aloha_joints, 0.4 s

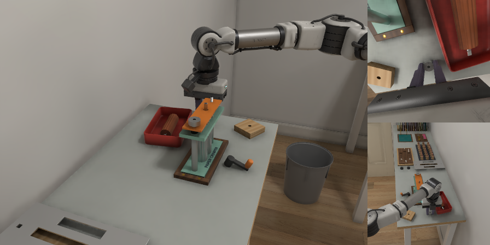R joints 42 93 -89 87 -87 91 -53, 808 22 17, 0 0 -100, 99 16 0, 23. Torso joints 531. Base. Camera 449 726 451, 46 -74 -49, -86 -51 -2
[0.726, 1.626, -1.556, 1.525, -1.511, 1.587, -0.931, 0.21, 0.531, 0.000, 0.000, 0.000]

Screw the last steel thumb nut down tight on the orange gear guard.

[0.702, 1.725, -1.451, 1.528, -1.417, 1.698, -1.278, 0.00, 0.531, 0.000, 0.000, 0.000]
